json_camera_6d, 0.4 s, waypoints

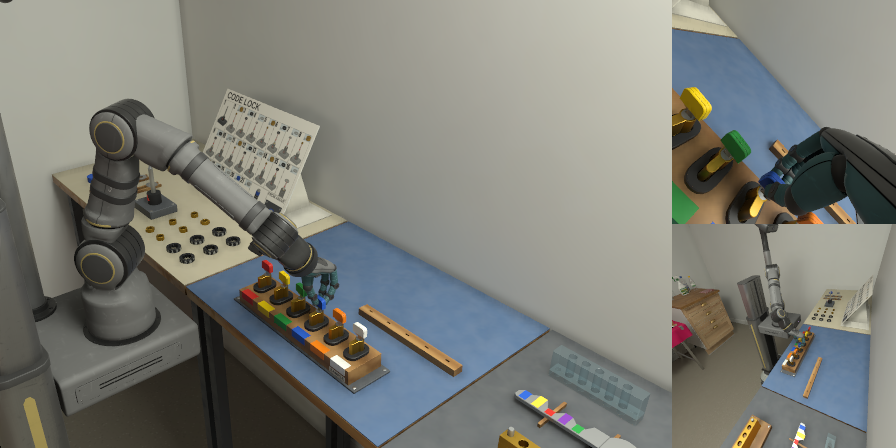R -32 145 1292, 0 88 48, 75 -32 58, 3, tips 14 31 104, 19 47 105, 4 46 105. Base. Camera 823, 1 -88 -47
{"arm": {"position": [-0.032, 0.145, 1.292], "rotation": [-0.661, -0.364, 0.656, 0.751, -0.319, 0.579], "gripper": 0.003, "thumb": [0.014, 0.031, 0.104], "index": [0.019, 0.047, 0.105], "middle": [0.004, 0.046, 0.105]}, "base": [0.000, 0.000, 0.000]}

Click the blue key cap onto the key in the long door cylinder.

{"arm": {"position": [-0.033, 0.146, 1.291], "rotation": [-0.662, -0.365, 0.655, 0.750, -0.316, 0.581], "gripper": 0.007, "thumb": [0.014, 0.029, 0.104], "index": [0.018, 0.049, 0.106], "middle": [0.004, 0.049, 0.106]}, "base": [0.000, 0.000, 0.000]}
